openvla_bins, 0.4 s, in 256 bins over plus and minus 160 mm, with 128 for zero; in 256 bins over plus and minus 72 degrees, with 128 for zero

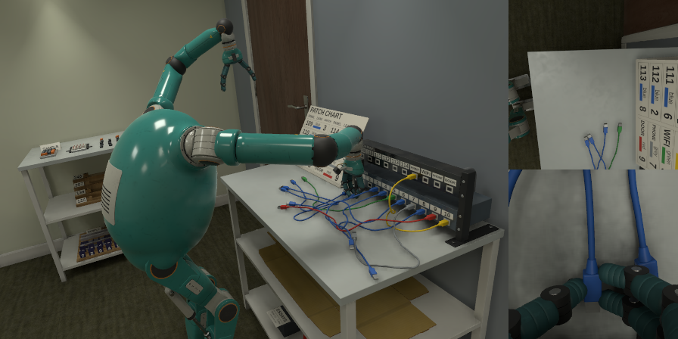R 380 92 1343, 13 92 38, -42 -29 86, 7, tips 0 -13 144, 12 12 146, -12 11 146. L -69 -386 1568, 23 85 47, 92 -35 19, 126, tips 0 75 145, 12 -74 147, -12 -74 147. Base. Camera 1413, -11 -93 -35

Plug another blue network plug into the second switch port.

125 111 120 128 128 128 0 128 128 128 128 128 128 128 128 128 128 128 128 128 128 128 255 128 128 128 128 128 128 128 128 128 128 128 128
